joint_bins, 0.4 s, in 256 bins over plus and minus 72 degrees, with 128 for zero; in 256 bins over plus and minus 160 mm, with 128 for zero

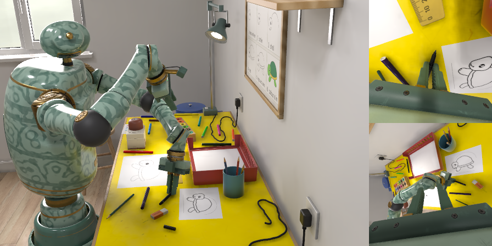R joints 109 61 -66 120 133 -95 98, 470 -182 380, 34 47 -82, -1 -87 -50, 30. L joints 80 -2 -94 69 109 -79 150, 448 -120 15, -18 -29 -94, 85 -52 0, 9. Torso joints 251. Base. Camera 459 -1440 769, 4 94 -35, 100 -5 -4

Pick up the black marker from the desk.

126 127 127 129 125 130 128 63 130 130 129 131 130 127 130 1 128 128 128 128
